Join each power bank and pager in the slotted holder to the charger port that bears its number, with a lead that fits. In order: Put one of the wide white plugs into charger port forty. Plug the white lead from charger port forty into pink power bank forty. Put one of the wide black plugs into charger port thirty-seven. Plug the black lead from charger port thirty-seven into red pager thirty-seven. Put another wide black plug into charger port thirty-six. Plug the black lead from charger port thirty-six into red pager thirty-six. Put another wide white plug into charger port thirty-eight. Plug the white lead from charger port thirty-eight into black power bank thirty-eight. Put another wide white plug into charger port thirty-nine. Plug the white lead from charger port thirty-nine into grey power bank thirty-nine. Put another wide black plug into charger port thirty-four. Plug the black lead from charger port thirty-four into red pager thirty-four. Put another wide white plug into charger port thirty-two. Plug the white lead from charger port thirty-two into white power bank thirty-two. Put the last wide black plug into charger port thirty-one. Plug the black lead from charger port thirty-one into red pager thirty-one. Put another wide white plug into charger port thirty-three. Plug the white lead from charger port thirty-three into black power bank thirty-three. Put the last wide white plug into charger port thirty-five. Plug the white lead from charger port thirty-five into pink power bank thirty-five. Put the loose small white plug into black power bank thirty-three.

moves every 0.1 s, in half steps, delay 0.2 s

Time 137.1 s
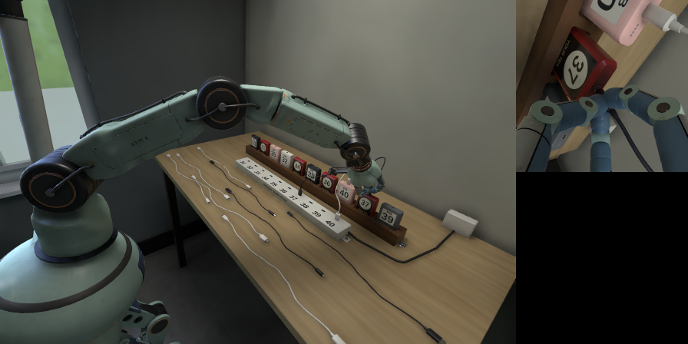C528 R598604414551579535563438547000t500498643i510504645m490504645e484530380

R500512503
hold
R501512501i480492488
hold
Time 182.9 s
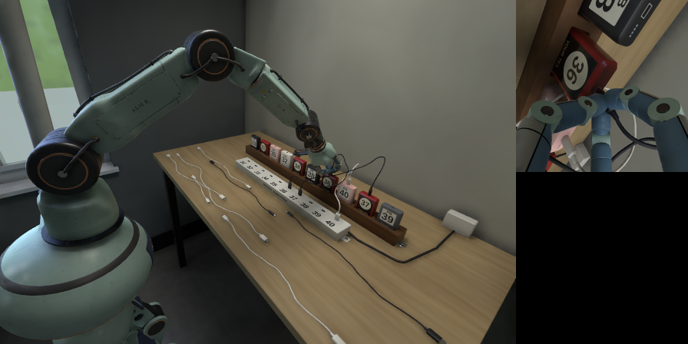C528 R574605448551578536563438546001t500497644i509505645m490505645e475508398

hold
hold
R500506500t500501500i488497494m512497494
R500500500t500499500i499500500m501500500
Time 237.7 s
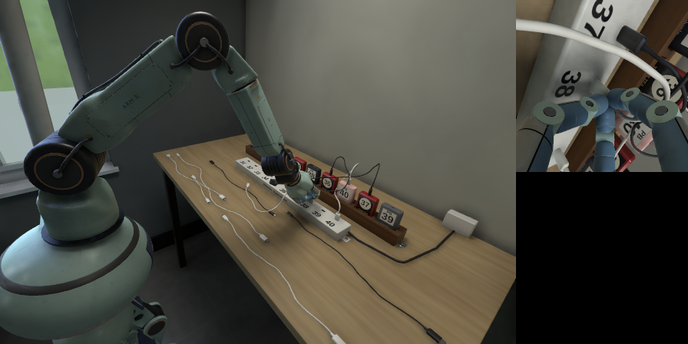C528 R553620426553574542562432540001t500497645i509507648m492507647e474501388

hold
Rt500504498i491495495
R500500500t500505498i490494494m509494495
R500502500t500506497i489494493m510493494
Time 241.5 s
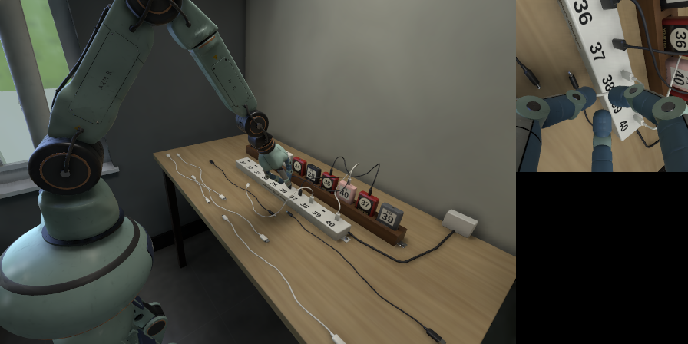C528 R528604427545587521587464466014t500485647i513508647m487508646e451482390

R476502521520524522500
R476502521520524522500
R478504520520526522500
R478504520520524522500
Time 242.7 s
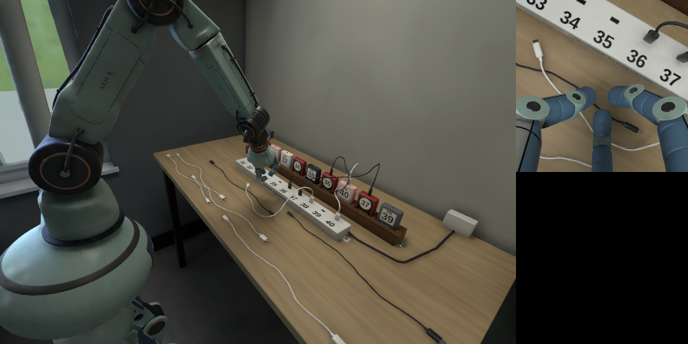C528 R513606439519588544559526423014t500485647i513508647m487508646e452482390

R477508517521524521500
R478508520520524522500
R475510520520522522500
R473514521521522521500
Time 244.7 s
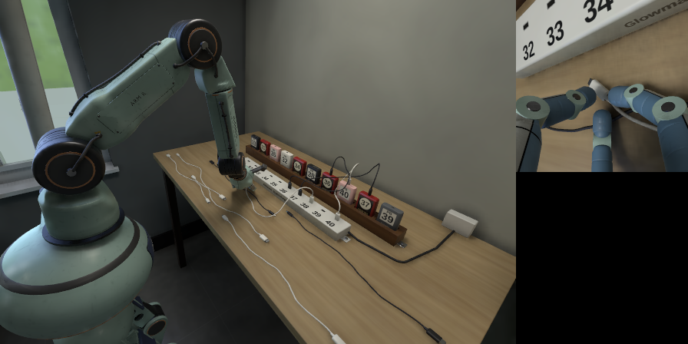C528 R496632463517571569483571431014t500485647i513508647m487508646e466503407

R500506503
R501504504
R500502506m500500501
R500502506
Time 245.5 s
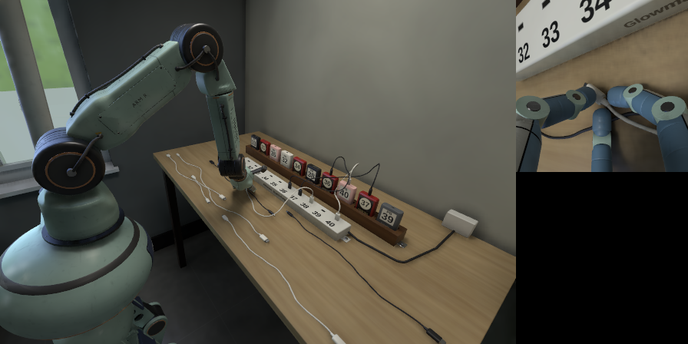C528 R496633464517571568482571431013t500485647i513507646m488507646e467505409

Ri500503501m499502501
R500504503m498503502
Rm498504502
Ri501504501
R500504506i501505502m498505502
R500504508
R500506508i501505502m497505502
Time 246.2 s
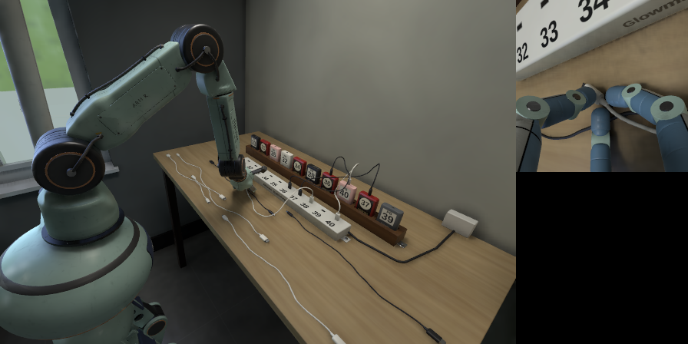C528 R496633464518571568482571432012t500485647i513506646m488505646e467505409

R500510506
Ri501505501m496505502
Ri502506502
Ri502507502
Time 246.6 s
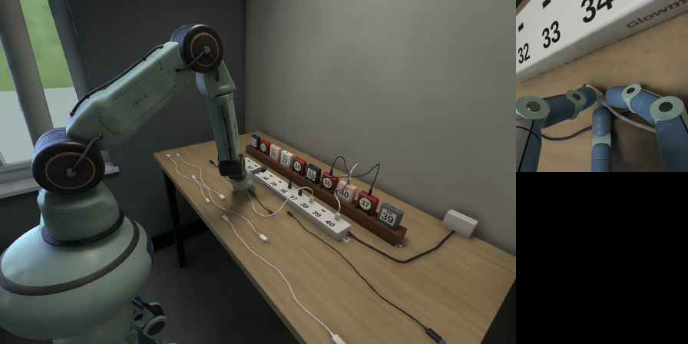C528 R496634465518571569482571432011t500485647i512505646m489506646e467505409

Rm495506503
Rt500505500i497502501m501502502
Ri497500501m502500501
R500510503t500505500i496500501m503499501
R501510504t500505500i496500501m504500501
R501510504t500505500i496500501m504500501
Rt500501500i495500501m504500501
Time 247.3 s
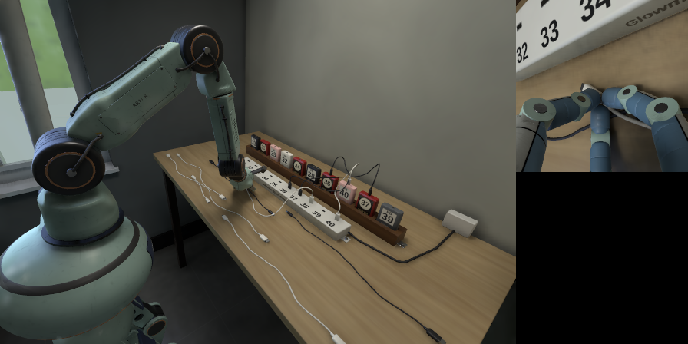C528 R496634465518571568482571432004t500490647i509503646m491503646e467506410

Ri494500500m501503500
Ri493500500
Rt500505498i496502499m503502499
Rt500510495i491499495m510499496
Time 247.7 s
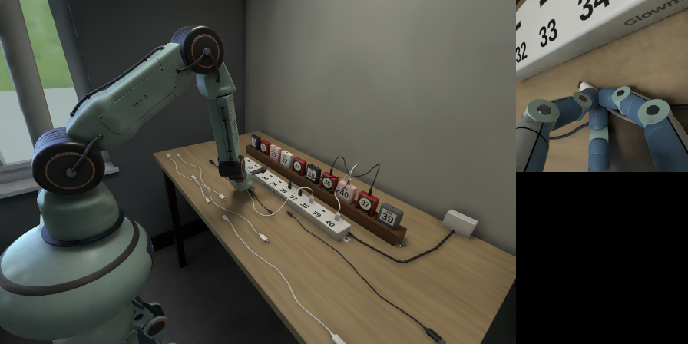C528 R496634465518571569482571432001t500489648i506500647m492501646e467506410

hold
hold
hold
hold
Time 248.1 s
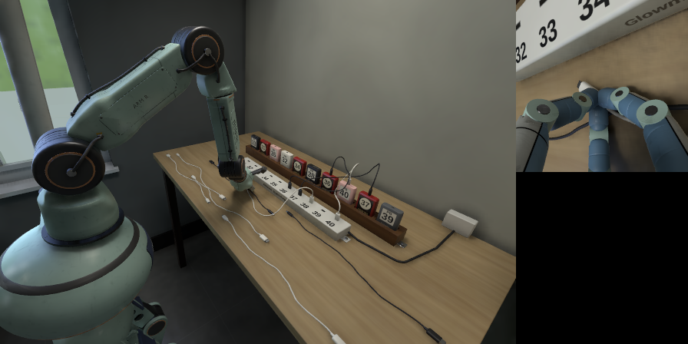C528 R496634465518571569482571432000t500490648i506499647m493501646e467506410

R501506501
R501500501
R501492501
R501482501
R500476500m508497496
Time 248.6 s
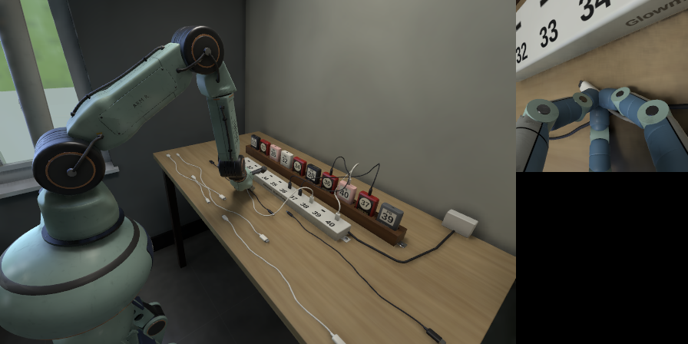C528 R496634465517571569482571432000t500491647i506501647m493502646e467506410

R500468500
R500458500
R500452500
R500452500
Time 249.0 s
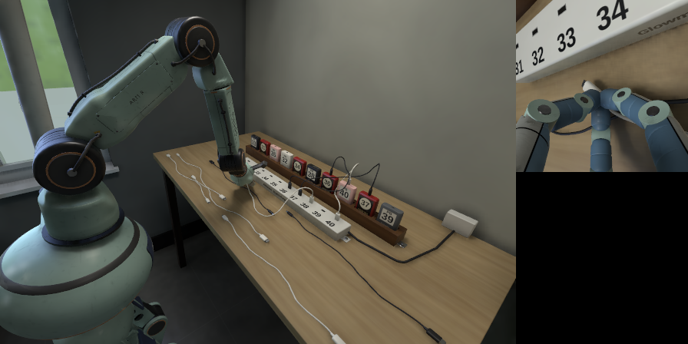C528 R496627465518571568482571432000t500491647i506502647m493503646e463500407

R500470500
hold
R500500500
hold
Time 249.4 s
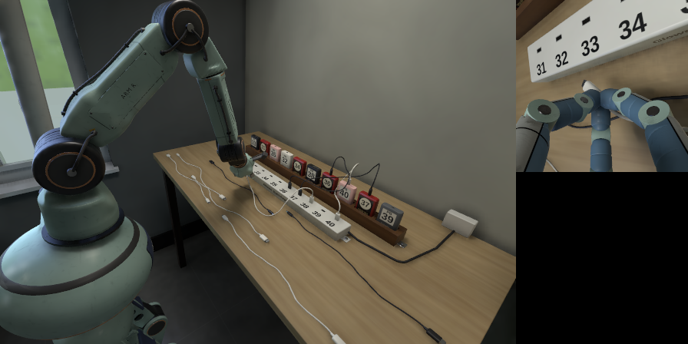C528 R496620465518571568482571431000t500491647i506502647m493503646e459495405

R499500499500496500500
R490504490500486500500
R481508482500474500500
R477510478500468500500
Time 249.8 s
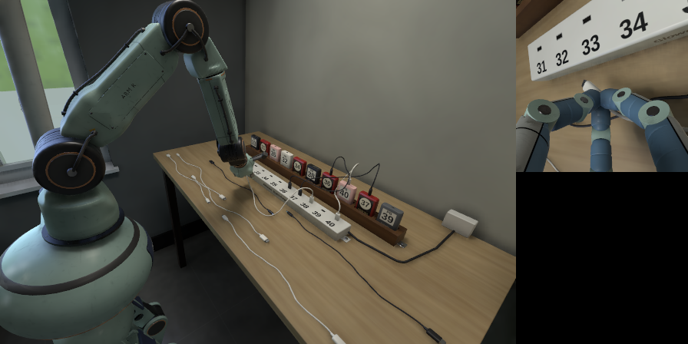C528 R495620465514571569486571431000t500491647i506502647m493503646e460495404

R476510476500466500500
R474510478501466501500
R474510478500464500500
R476510476500466500500
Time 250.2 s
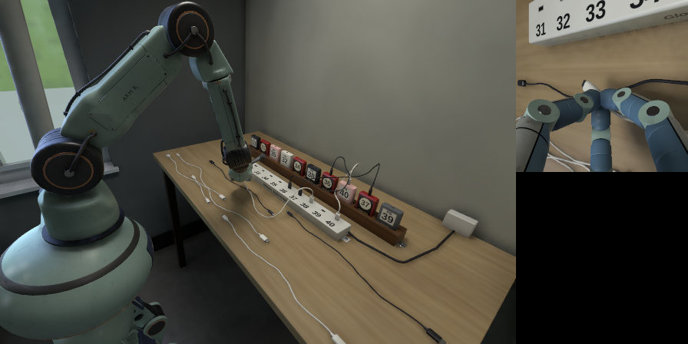C528 R490622460497571571503571430000t500491647i506502647m493503646e464497401

R476512476500466500500
R476514476499466501500
R479516479499468501500
R483520486501478501500
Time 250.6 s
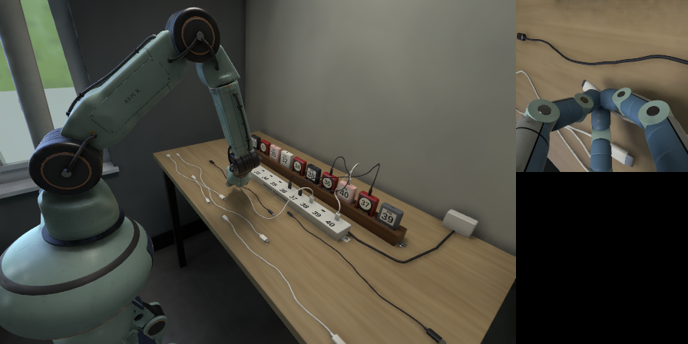C528 R484625454479571567521571432000t500491647i506502647m493503646e468499399

R489524492500486500500
R494524497
R500524500
R501520501
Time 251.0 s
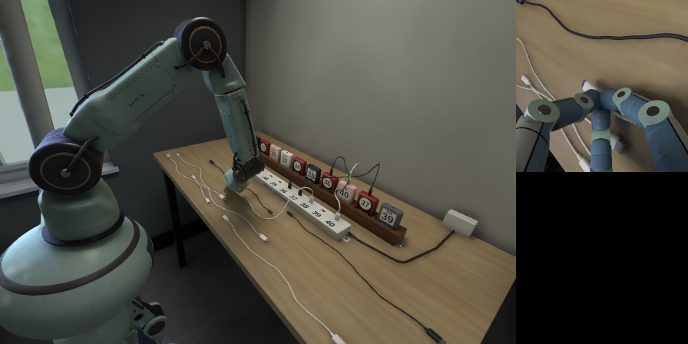C528 R481630452471571564529571435000t500491647i506502647m493503646e471504400

R500516500
hold
R500502500
hold
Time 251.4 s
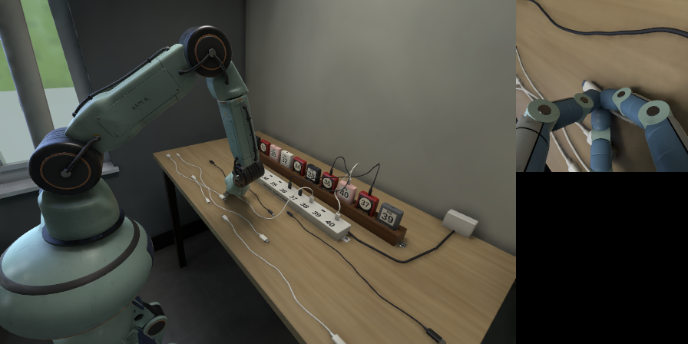C528 R481633452471571564529571435000t500491647i506502647m493503646e473506400

hold
Rt500506497i492498496m507497497
Rt500501498i498501497m502500498
R500502500t500496499i504505499m496504500
Rt500494500i506506500m493505501
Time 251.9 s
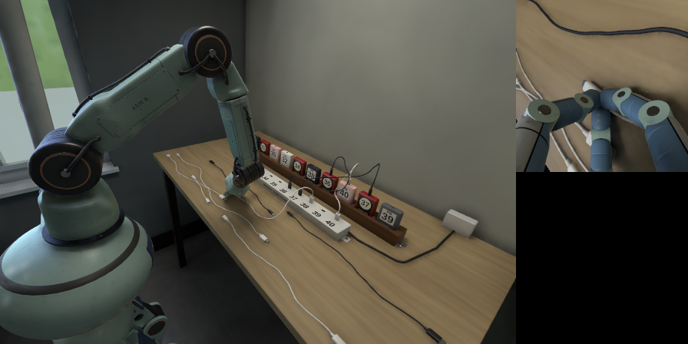C528 R481633452471571564529571435000t500491647i507502647m493503646e473506400

Ri506505500m493504501
Rm496502500
Ri502501500m497502500
hold
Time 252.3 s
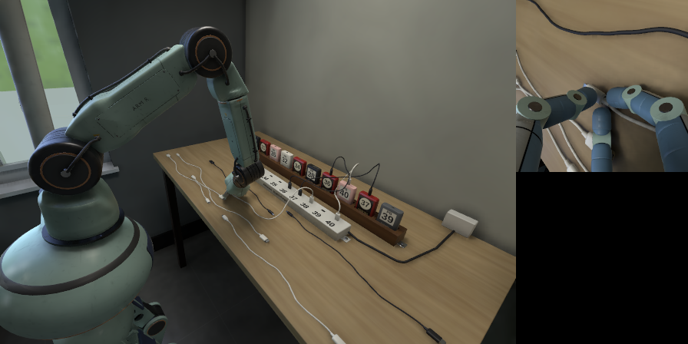C528 R481633452471571564529571435013t500485647i513507646m488506646e473507400

Ri500500501m498502501
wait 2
Rm498502501
R500502500
R500506500i500501500
Rm498503502
hold
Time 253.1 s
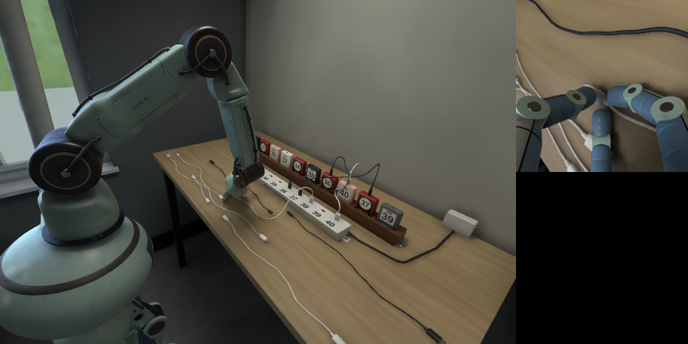C528 R481633452471571564529570435013t500485647i513506646m487506646e473507401

R499504501i500503501
hold
Ri501504501m498505502
R501504501500492500500
R501502501500476500500m498506502
R504500501500470500500i501504501
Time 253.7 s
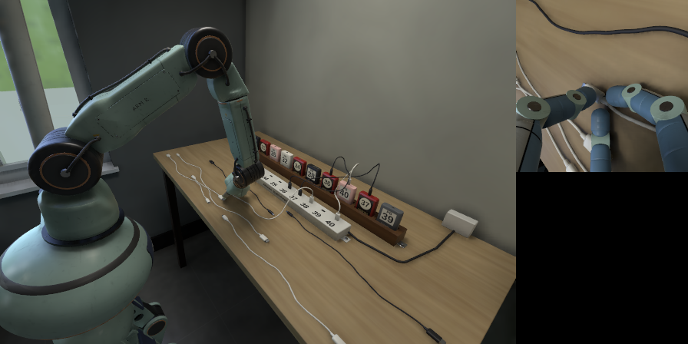C528 R481633452470571564530571436013t500485647i513506646m487506646e473507401

R504500501500470500500i501504501
R501500504500478500500
R497502506m499505501
R497504506
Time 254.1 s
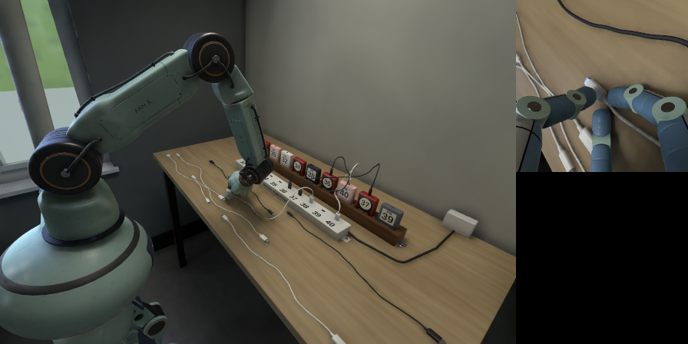C528 R481633452459571557542571443014t500485647i512508646m486507647e474509401

R499508504500498500500
hold
R499508501
hold
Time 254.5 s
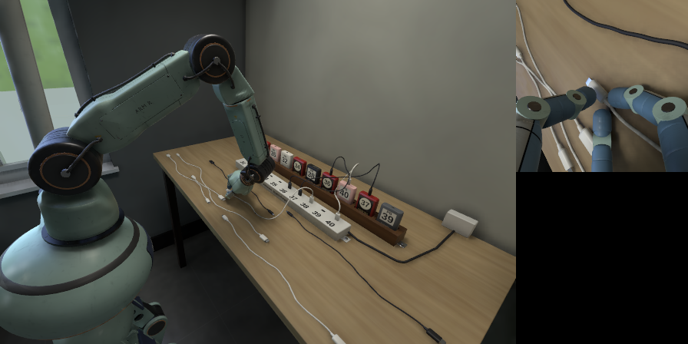C528 R481633453457571556543571444013t500485647i512507646m487507646e475510402

Ri502503502
hold
R499504504m498506502
R497502509i502504502
R497504509i503504502
R497508506
hold
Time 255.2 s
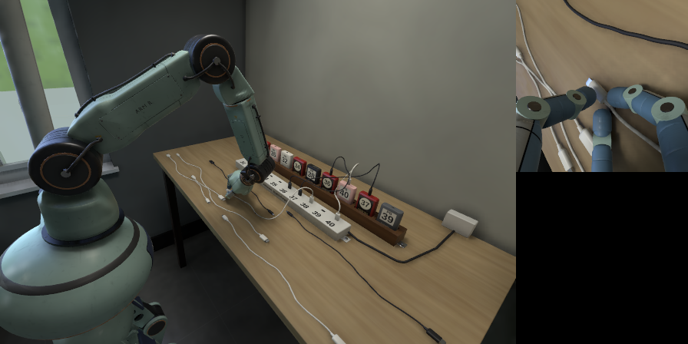C528 R481633453457571556543571444013t500485647i512508646m488508646e474510402

Rm497505503
R500508503
hold
Ri504504502
Rt500506500i497499501m503500501
R499510504m504499501
Rt500506499i496499500m505498500
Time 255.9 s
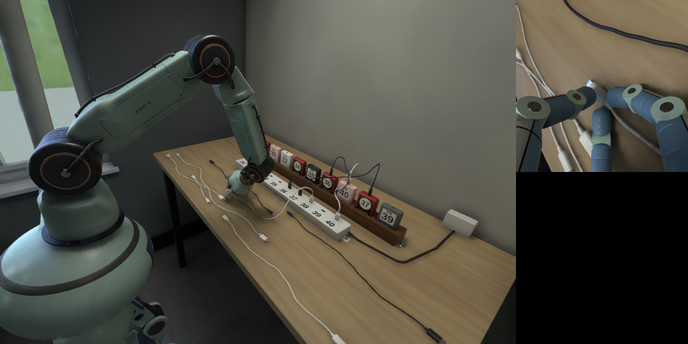C528 R481633453457571556543571444011t500486647i512506646m488506646e475510403

R499508501t500506499i496499500m505499500
R499508501t500505500i496500501m505500501
Rt500505500i496500501m505500501
Rt500500499i495500500m501503500
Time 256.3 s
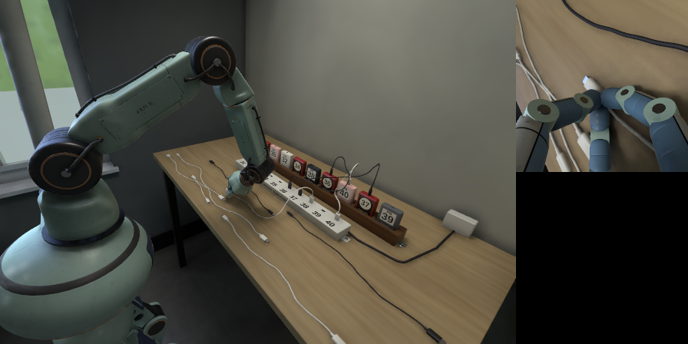C528 R481634454457571556543571444000t500492647i508502646m493501646e475511403

Ri494500500
Ri493500499
Rt500506497i494500497m506500497
Rt500509496i492499495m510498496
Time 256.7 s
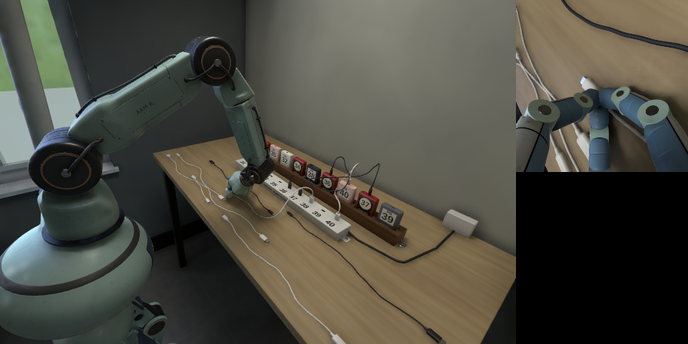C528 R481634454457571556543571444000t500491647i506500647m493501646e475511403

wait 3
R500500500
R501494501
R501486501
R500478500t500507497
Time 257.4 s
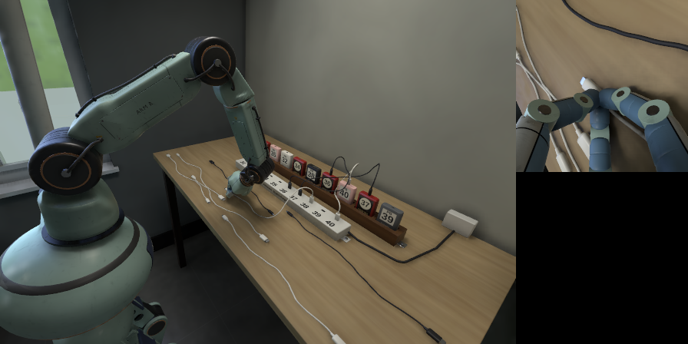C528 R480634454457571556543571444000t500492647i507501647m495502646e475511403

R499472499
R500462500
R500454500
R500450500
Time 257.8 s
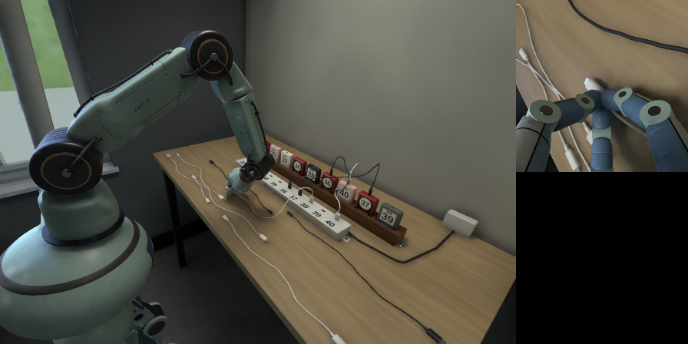C528 R480629454457571556543571444000t500492647i507503647m495503647e472506401

R500462500
R500482500
hold
hold
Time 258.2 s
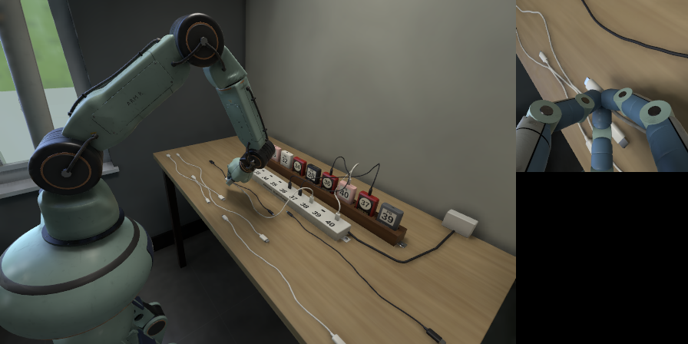C528 R480620454457571556543571444000t500492647i507503647m495503647e468501400

R510484496498492487500
R518466490497482475500
R521456487497478469500
R523458486497478469500
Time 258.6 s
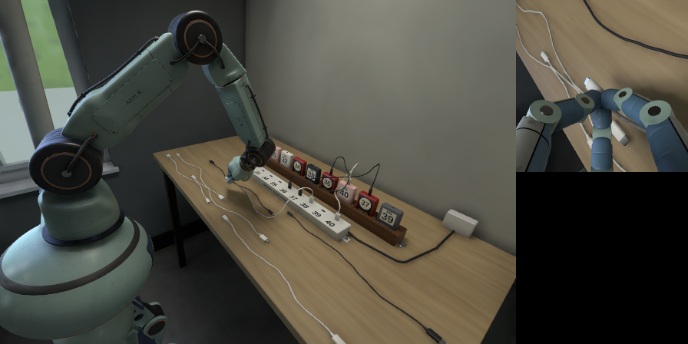C528 R481619453458572555547569445000t500492647i507503647m495503647e467499399

R523458486496478468500
R521460487496476470500
R523460489496478470500
R525460488497478469500
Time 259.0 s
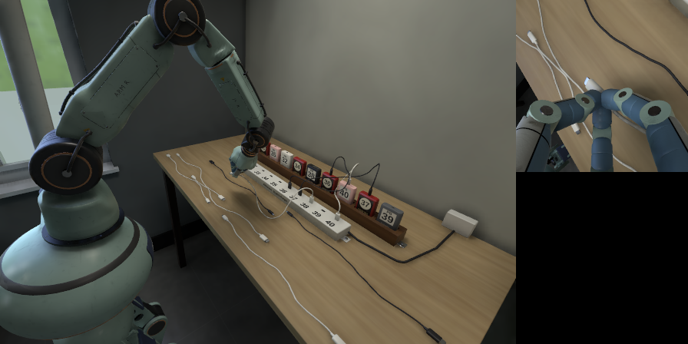C528 R486610450468582547570554453000t500492647i507503647m495503647e459490396

R527460490497478469500
R530462493496478470500
R532464496496478470500
R534466497497478469500
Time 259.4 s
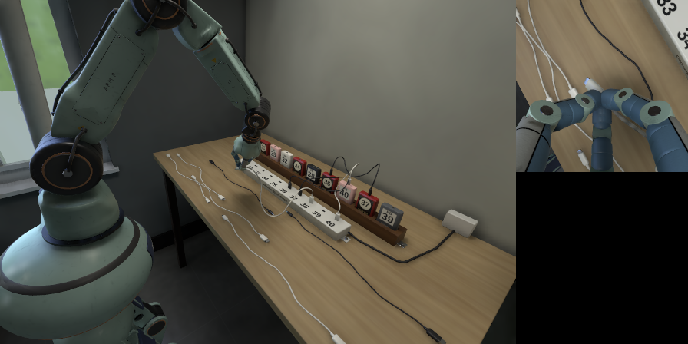C528 R493600447482590539589532467000t500492647i507503647m495503647e449482392

R537466497497478469500
R540466500497478469500
R545468502497480469500
R550470504496480468500
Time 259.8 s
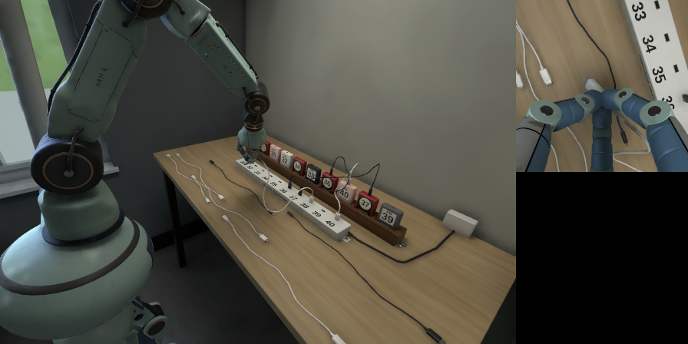C528 R501592446497594535598509482000t500492647i507503647m495503647e444478390

R550472504496478470500
R550472507496478470500
R551472505497478469500
R552472507498478467500
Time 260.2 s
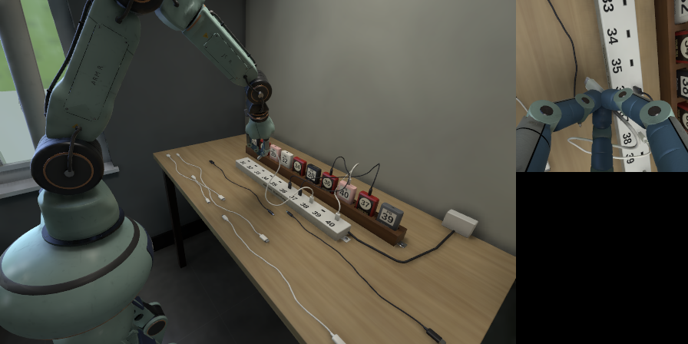C528 R512586447513593533599486499000t500492647i507503647m495503647e443477390

R555476509497480469500
R558482512497480469500
R564488518497478469500
R569496521497478469500
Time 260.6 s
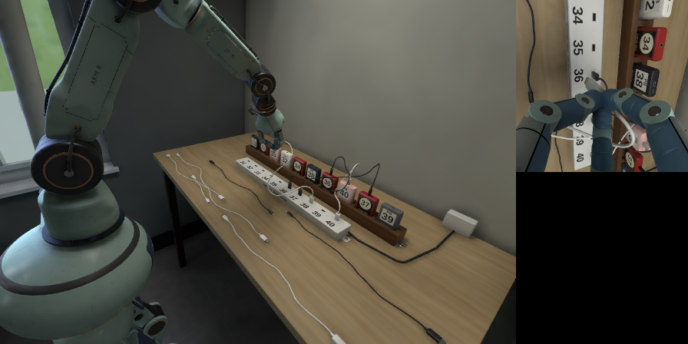C528 R523581448527590534593467513000t500492647i507503647m495503647e443478389

R581510529497480469500
R588524539498480470500
R589536543498482473500
R585548545498484476500
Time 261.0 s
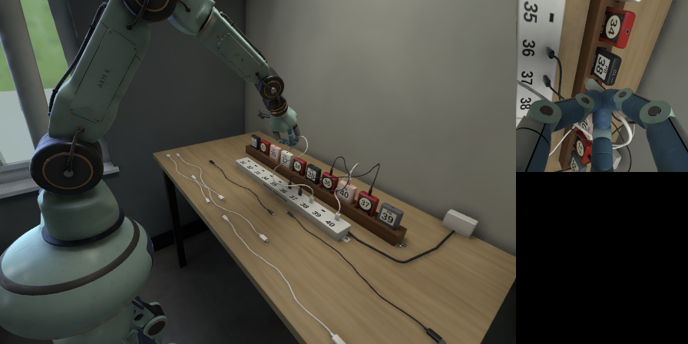C528 R541580454543582538578445530000t500492647i507503647m495503647e452484394

R571564542498490482500
R555574535499494490500
R531550522
R509518508501500499500
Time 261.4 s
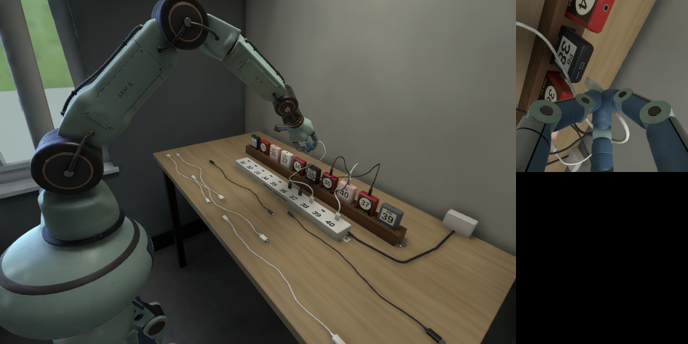C528 R558592463550576541566435539000t500492647i507503647m495503647e465498402

R499500501
hold
hold
hold
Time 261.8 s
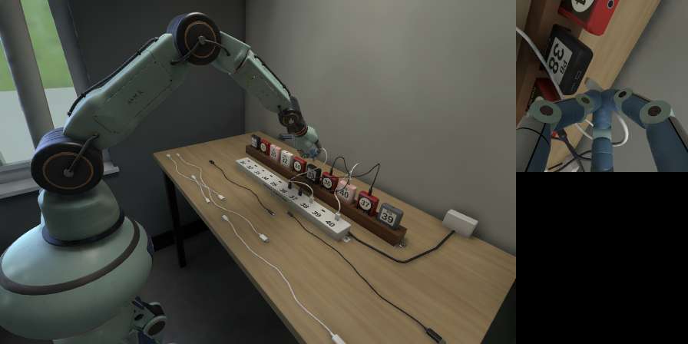C528 R561596465551575542565435539000t500492647i507503647m495503647e466500403

hold
R508510500500504500500
R516518501500508500500
R514518503
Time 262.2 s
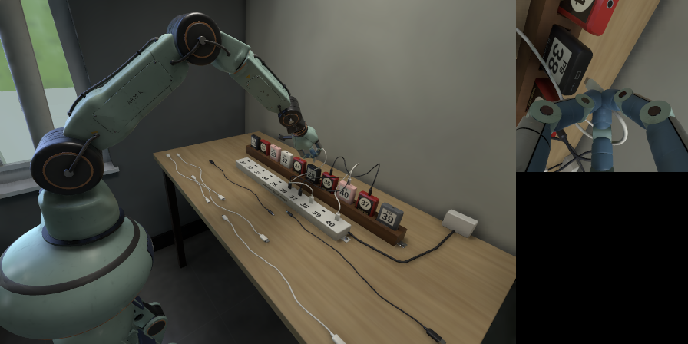C528 R561596465551575542565435539000t500492647i507503647m495503647e466500403

R506514500
R501512499
R500508500
R499506501
